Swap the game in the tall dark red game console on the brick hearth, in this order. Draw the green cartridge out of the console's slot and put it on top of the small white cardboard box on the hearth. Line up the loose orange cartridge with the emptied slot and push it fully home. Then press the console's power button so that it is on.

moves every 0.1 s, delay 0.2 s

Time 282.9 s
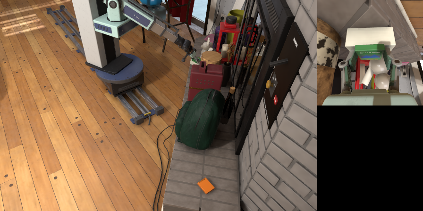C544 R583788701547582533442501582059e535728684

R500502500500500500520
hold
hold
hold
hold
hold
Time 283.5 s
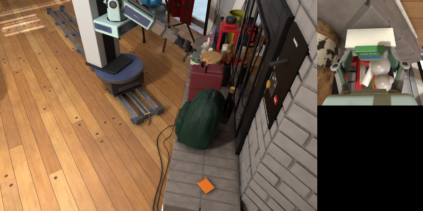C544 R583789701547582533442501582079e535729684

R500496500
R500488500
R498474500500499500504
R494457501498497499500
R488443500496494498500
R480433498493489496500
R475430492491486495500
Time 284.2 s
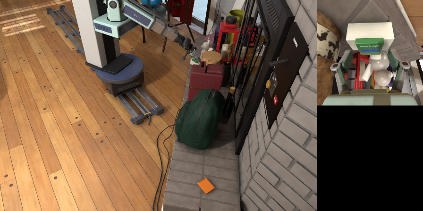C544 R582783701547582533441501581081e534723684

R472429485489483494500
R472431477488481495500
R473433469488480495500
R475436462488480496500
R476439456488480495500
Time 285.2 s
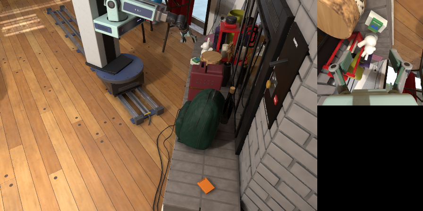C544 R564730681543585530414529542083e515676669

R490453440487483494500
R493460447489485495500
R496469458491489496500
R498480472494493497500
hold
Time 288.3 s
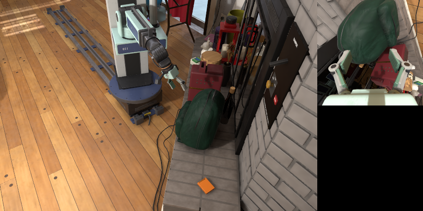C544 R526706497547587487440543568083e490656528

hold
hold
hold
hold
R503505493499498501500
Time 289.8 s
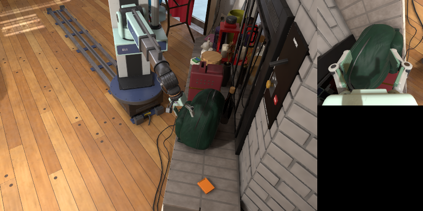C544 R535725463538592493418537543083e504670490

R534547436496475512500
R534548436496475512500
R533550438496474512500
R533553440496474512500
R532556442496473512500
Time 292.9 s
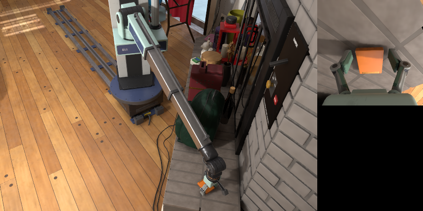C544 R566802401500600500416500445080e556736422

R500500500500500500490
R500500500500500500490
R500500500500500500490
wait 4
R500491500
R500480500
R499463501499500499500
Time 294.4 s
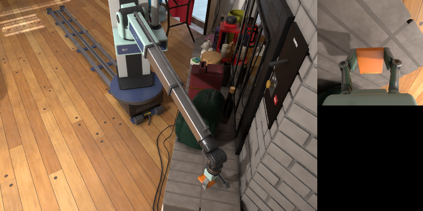C544 R565785402502600498417500445059e554723424

R480420514493497495500
R477420515493497495500
R476421517493497495500
R474422518493496495500
R473424521493496496500
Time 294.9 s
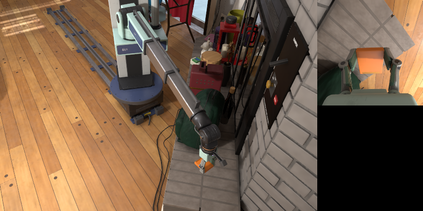C544 R558753407509599489419501441059e544695434

R471425522493496496500
R469426524493496496500
R469427526493495495500
R469428529493494495500
R470430531493493495500
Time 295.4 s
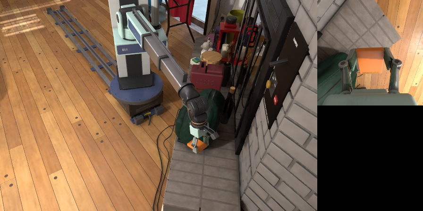C544 R547723415516597480423500437059e529669448

R471432533493493495500
R475436533493492495500
R481447529495493496500
R487461522496494497500
R493478513
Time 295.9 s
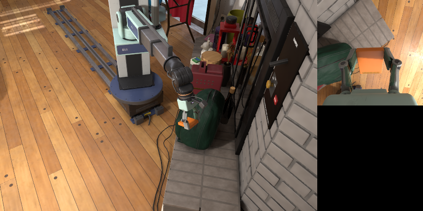C544 R535695428525593473429498430059e514646465

hold
R499497502500499500500
hold
hold
hold
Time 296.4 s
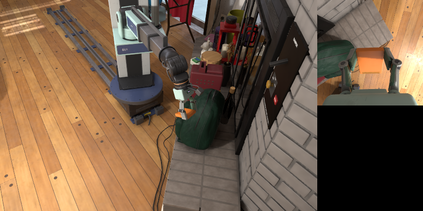C544 R533688432528592472432498427059e509638472

B497499502
B490496508
B479492517
B468487526
B458484534
B450482541
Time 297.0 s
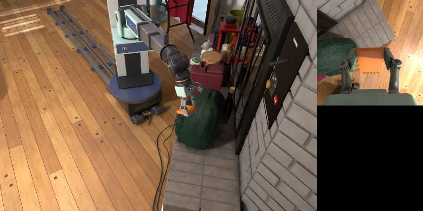C544 R536688440528592473435498424059e510638477

B443481546
B437482550
B434484551
B434486551
B437488550
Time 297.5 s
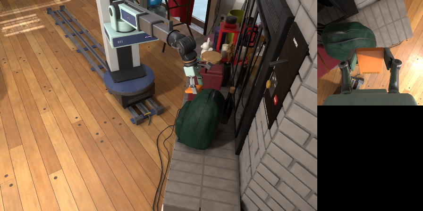C544 R550688482532592478448498415059e517638511

B441491547
B447495541
B455498534
B466499527
B477499518
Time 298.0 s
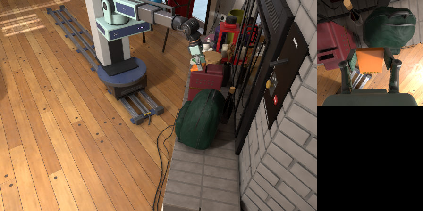C544 R561688531536592483463498407059e524638556

B489500509
hold
hold
hold
hold
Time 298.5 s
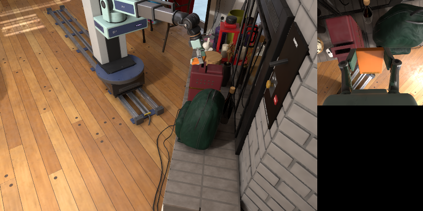C544 R563688544536592485467498406059e525638571

R502508499499499499500
R505517499499497497500
R509527500498493493500
R511532502497490489500
R509525504498489488500
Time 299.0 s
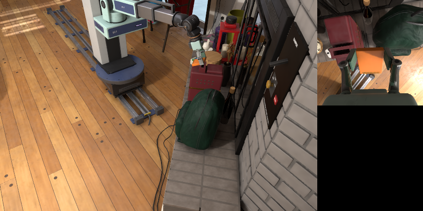C544 R564690544538591485469498405059e525640571

R505515505499491490500
R502505503500495493500
hold
hold
hold
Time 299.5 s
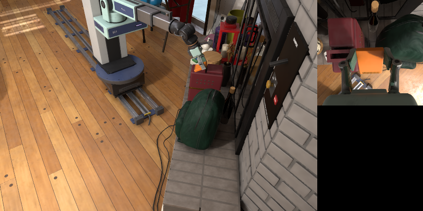C544 R567698545551585489480499402059e521650570

hold
R501499503500499497500
R501498507499499493500
R502496513497500486500
R502494519496500479500
R503493524495500473500
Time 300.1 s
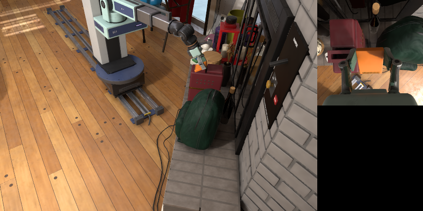C544 R567698546554583489481500402059e520651571

R502492527494500470500
R502492528494501469500
R502492528493501468500
R502494527494501468500
R501496527494501468500
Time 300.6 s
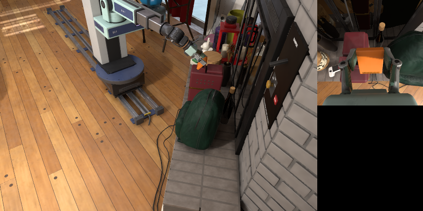C544 R568696555579560485481500402059e507661583

R501498527494501469500
R500500526494501470500
R500503522494501474500
R499505516496501479500
R499510510497500486500
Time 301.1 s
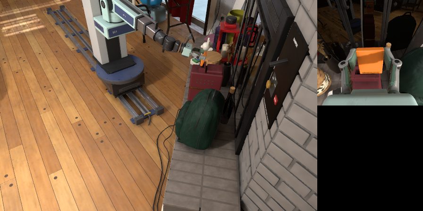C544 R569694566596520481480500402059e498678596

R500514505
R500515502499500497500
R501514500
R500512500
R500511500
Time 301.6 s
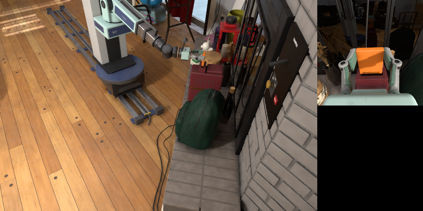C544 R569698571598500480480500402059e497691600

hold
hold
R501506501
hold
hold
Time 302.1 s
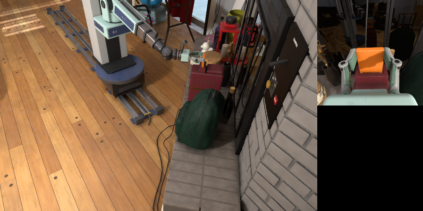C544 R569701570598499479479500402059e497694600

hold
R501509501
R501514501
R501519501
R501522501
R501522501
R501521501
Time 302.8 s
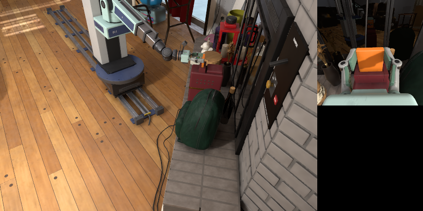C544 R569703570598498479479500402059e497696600

R501517501
hold
hold
hold
R501505501
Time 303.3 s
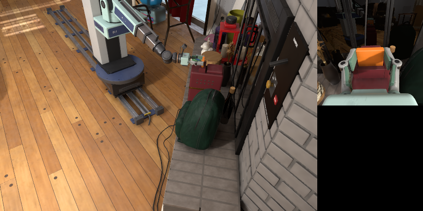C544 R569707570598498479479499402059e498700599

R501502501501500503518
R501501501
hold
R500500501501499501500
R500499500
hold
R499500500
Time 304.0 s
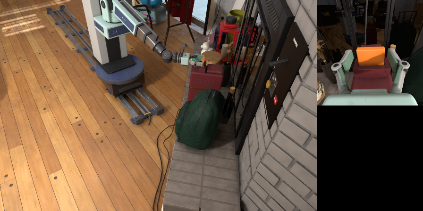C544 R569708571598500479479500402077e498699600

R492499501
R483499503500500501500
R467499507500500504500
R454500510501500508460
R446504512503500516460
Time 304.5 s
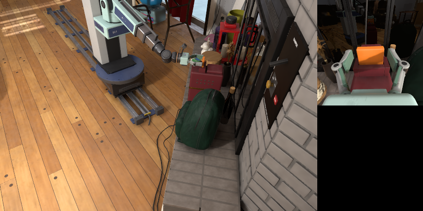C544 R567707571598500480480500402077e496698600

R445510512505500523460
R451522510507500528460
R459534508507501530460
R469546505507501529463
R476552503505501527500
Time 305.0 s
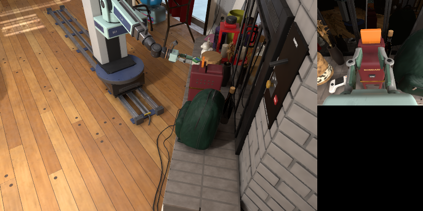C544 R548710575596522481480500402037e479689605

R484548502504500522500
R490537501502500516500
R495522501501500510500
hold
hold
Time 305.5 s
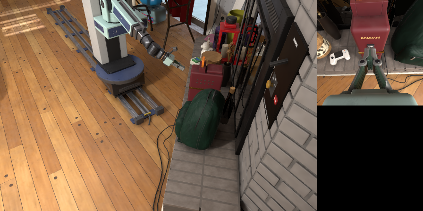C544 R539727577583553483480500402000e477689606

hold
hold
R501506500
R503513499
R507524498
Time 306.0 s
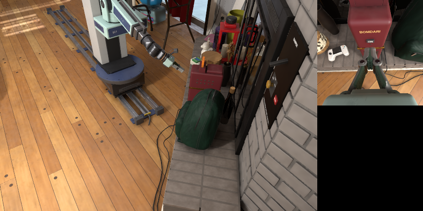C544 R538730577580557483479499402000e478689606

R512531496
R518527495
R522520495
R521510495
R518505496
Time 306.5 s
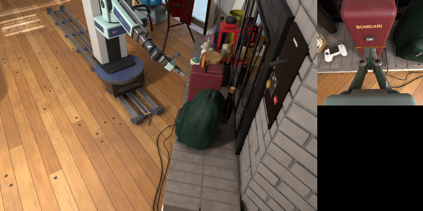C544 R541738576580557483479499402000e481696604

R514502497
R511500498
R507500499
R504500499
hold
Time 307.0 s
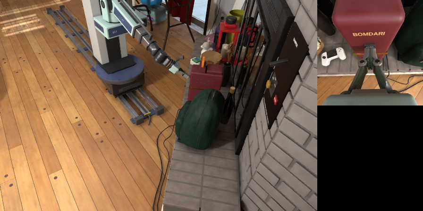C544 R548741575580557483479499402000e488699602

hold
R497498500
R489496502501500500540
R474493505500500500540
R461490508500500500540
R451488511500500500540
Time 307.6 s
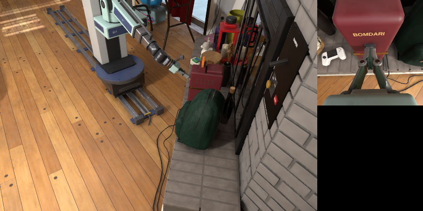C544 R547740575580558483479500402000e487698602

R449486511500500500540
R457488510500500500540
R468491507500500500540
R481495504500500500521
hold
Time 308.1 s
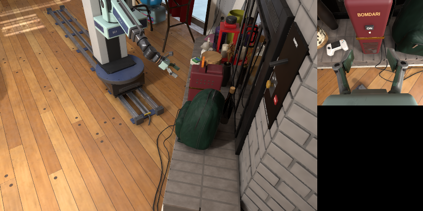C544 R529736579580557483479500402088e472694607

hold
hold
hold
hold
hold
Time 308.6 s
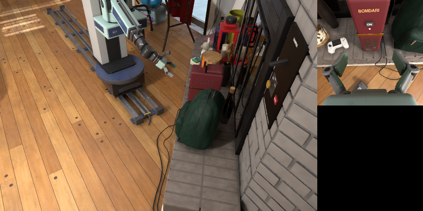C544 R526735579580557483479500402096e468692609

hold
hold
hold
hold
hold
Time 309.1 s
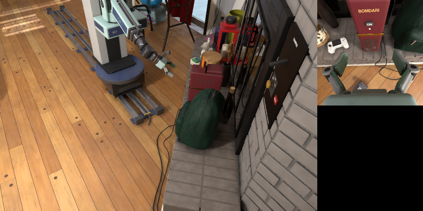C544 R526735579580557483479500402096e468692609

done
